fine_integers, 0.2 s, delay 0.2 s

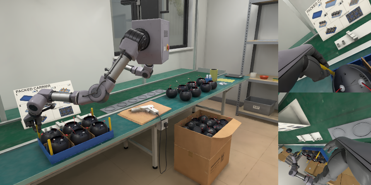R 477 -184 247, -6 98 18, 0 18 -98, 88, tips 15 -5 124, 25 98 125, 5 98 126, -15 98 122, -38 95 107. L 581 471 102, 2 -1 -100, -94 35 -2, 4, tips 15 -35 124, 21 -54 126, 5 -53 125, -12 -43 56, -28 -40 51. Base. Camera -313 1195 605, 32 -90 -29, -95 -32 -4
47741,-18394,24738,-13901,-517,394,8800,1468,-470,12447,2522,9830,12534,500,9831,12555,-1538,9821,12185,-3814,9483,10680,58092,47108,10193,-17872,25661,-313,404,1483,-3469,12444,2101,-5406,12590,500,-5341,12464,-1178,-4300,5625,-2771,-3999,5088,0,0,0

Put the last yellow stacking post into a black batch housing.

47718,-18412,24745,-13903,-516,394,8811,1477,-485,12445,2546,9827,12537,500,9848,12555,-1513,9841,12182,-3839,9617,10594,57998,47066,10050,-17888,25676,-303,831,1476,-3215,12451,2112,-5622,12596,500,-5542,12458,-1179,-4296,5632,-2727,-3917,5160,-3,-2,0
